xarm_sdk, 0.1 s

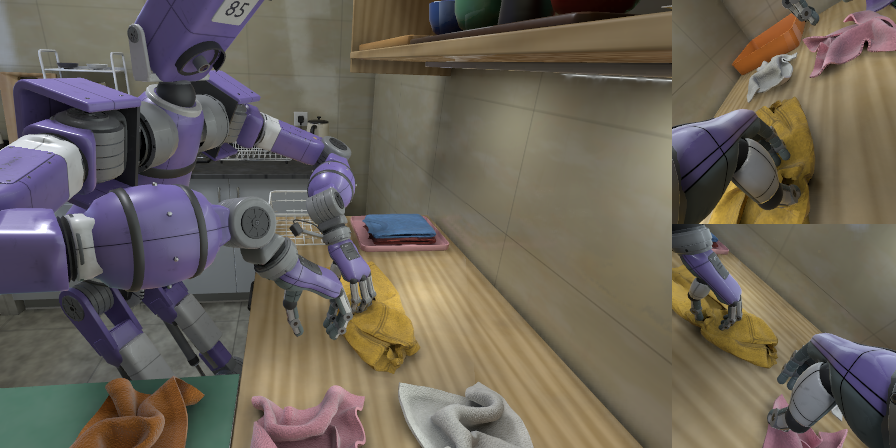R 443 -174 132, 0 0 -100, 82 57 0, 34, tips 15 22 125, 21 71 126, 4 72 125, -13 72 122. L 440 44 35, 0 0 -100, -83 55 0, 34, tips 15 -22 124, 21 -71 125, 4 -72 125, -13 -72 121. Base. Camera 621 -663 528, -27 88 -38, 95 30 4
right.set_servo_cartesian([443.4, -174.4, 132.4, -179.8, 0.1, 124.7])
right.set_gripper_position(305)
right.move_thumb(14.8, 22.1, 124.6)
right.move_index(21.2, 71.4, 125.7)
right.move_middle(3.9, 71.7, 125.3)
right.move_ring(-12.6, 72.0, 121.8)
left.set_servo_cartesian([440.1, 43.9, 34.8, -180.0, -0.1, -123.5])
left.set_gripper_position(304)
left.move_thumb(15.0, -22.1, 124.3)
left.move_index(20.7, -71.4, 125.3)
left.move_middle(3.9, -71.7, 125.4)
left.move_ring(-12.6, -72.1, 121.4)
base.move(0.0, 0.0, 0.0)

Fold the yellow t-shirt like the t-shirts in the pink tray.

right.set_gripper_position(304)
right.move_thumb(14.6, 22.4, 124.8)
right.move_index(22.1, 70.6, 125.5)
right.move_ring(-12.6, 72.1, 121.8)
left.set_servo_cartesian([440.4, 45.8, 50.8, -180.0, -0.1, -123.5])
left.set_gripper_position(307)
left.move_thumb(14.9, -22.1, 124.3)
left.move_index(21.3, -72.2, 124.9)
left.move_middle(3.8, -72.3, 125.3)
left.move_ring(-12.4, -71.8, 121.1)
base.move(0.0, 0.1, 0.0)
